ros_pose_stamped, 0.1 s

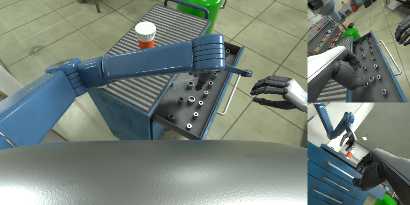R 544 -477 817, 42 70 -58, 30 49 82, 28, tips 22 42 176, 30 91 178, 5 92 178, -17 92 172, -40 95 155. L 549 -191 927, 0 0 -100, -96 27 0, 44, tips 21 -34 177, 30 -99 178, 5 -99 178, -18 -100 173, -39 -103 155. Camera 124 -5 1465, 51 0 -86, -1 -100 0
right_pose: {position: {x: 0.5435, y: -0.4775, z: 0.8169}, orientation: {x: 0.239, y: 0.856, z: 0.444, w: 0.119}}
right_gripper: {position: 0.0279}
right_thumb: {thumb_x: 0.0216, thumb_y: 0.0422, thumb_z: 0.1764}
right_index: {index_x: 0.0298, index_y: 0.0911, index_z: 0.1779}
right_middle: {middle_x: 0.0054, middle_y: 0.0916, middle_z: 0.1777}
right_ring: {ring_x: -0.0173, ring_y: 0.0919, ring_z: 0.1722}
right_little: {little_x: -0.0395, little_y: 0.0946, little_z: 0.1553}
left_pose: {position: {x: 0.5493, y: -0.1912, z: 0.9272}, orientation: {x: -0.606, y: 0.796, z: -0.001, w: 0.001}}
left_gripper: {position: 0.0439}
left_thumb: {thumb_x: 0.0213, thumb_y: -0.0336, thumb_z: 0.1769}
left_index: {index_x: 0.0300, index_y: -0.0989, index_z: 0.1783}
left_middle: {middle_x: 0.0053, middle_y: -0.0988, middle_z: 0.1777}
left_ring: {ring_x: -0.0175, ring_y: -0.0998, ring_z: 0.1727}
left_little: {little_x: -0.0390, little_y: -0.1026, little_z: 0.1553}

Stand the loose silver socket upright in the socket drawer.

right_pose: {position: {x: 0.5434, y: -0.4776, z: 0.8166}, orientation: {x: 0.238, y: 0.856, z: 0.444, w: 0.119}}
right_thumb: {thumb_x: 0.0218, thumb_y: 0.0420, thumb_z: 0.1764}
right_index: {index_x: 0.0298, index_y: 0.0910, index_z: 0.1780}
right_middle: {middle_x: 0.0053, middle_y: 0.0920, middle_z: 0.1780}
right_ring: {ring_x: -0.0174, ring_y: 0.0919, ring_z: 0.1722}
right_little: {little_x: -0.0394, little_y: 0.0947, little_z: 0.1552}
left_pose: {position: {x: 0.5494, y: -0.1906, z: 0.9313}, orientation: {x: -0.606, y: 0.796, z: 0.001, w: 0.001}}
left_thumb: {thumb_x: 0.0215, thumb_y: -0.0330, thumb_z: 0.1768}
left_index: {index_x: 0.0300, index_y: -0.0988, index_z: 0.1784}
left_middle: {middle_x: 0.0053, middle_y: -0.0989, middle_z: 0.1777}
left_ring: {ring_x: -0.0175, ring_y: -0.0996, ring_z: 0.1726}
left_little: {little_x: -0.0390, little_y: -0.1028, little_z: 0.1553}
